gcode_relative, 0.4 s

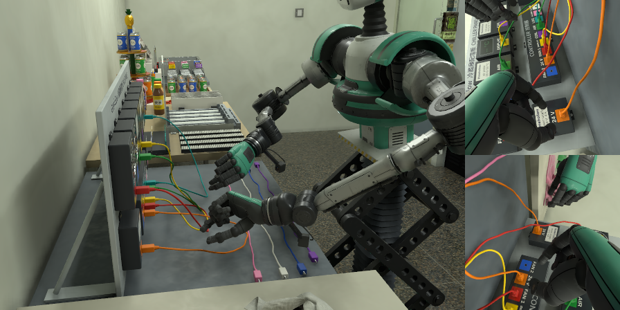R 502 97 889, 85 -7 -52, 12 99 6, 13, tips 15 27 124, 15 67 125, 6 43 73, -10 41 66, -22 40 59. L 540 312 864, 89 14 -43, -22 96 -16, 13, tips 16 -27 124, 15 -67 125, 7 -43 72, -10 -41 66, -22 -40 59. Base. Camera 625 1168 1336, -15 -93 -32, -99 16 -1

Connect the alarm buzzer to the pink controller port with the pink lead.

T1 G91 G1 X-7.8 Y-82.6 Z5.3 A4.4 B-1.3 C-15.4 S13.6
T2 G91 G1 X-16.2 Y-11.4 Z3.9 A-6.4 B-0.3 C12.2 S13.3
T2 M100 (middle) 0.1 0.1 1.6
T2 M100 (little) 1.0 1.1 0.9
